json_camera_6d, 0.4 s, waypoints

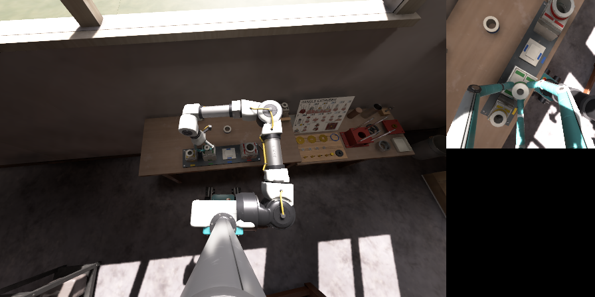R -101 -5 944, 20 34 92, 9 93 -36, 32, tips 0 -23 199, 19 11 200, -19 11 200. Base. Camera 1063, 0 -36 -93
{"arm": {"position": [-0.101, -0.005, 0.944], "rotation": [0.975, -0.159, -0.155, 0.093, 0.927, -0.363], "gripper": 0.032, "thumb": [0.000, -0.023, 0.199], "index": [0.019, 0.011, 0.200], "middle": [-0.019, 0.011, 0.200]}, "base": [0.000, 0.000, 0.000]}

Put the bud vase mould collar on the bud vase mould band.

{"arm": {"position": [-0.100, -0.003, 0.947], "rotation": [0.975, -0.159, -0.155, 0.093, 0.927, -0.362], "gripper": 0.017, "thumb": [0.000, -0.015, 0.197], "index": [0.002, 0.002, 0.194], "middle": [-0.003, 0.005, 0.195]}, "base": [0.000, 0.000, 0.000]}
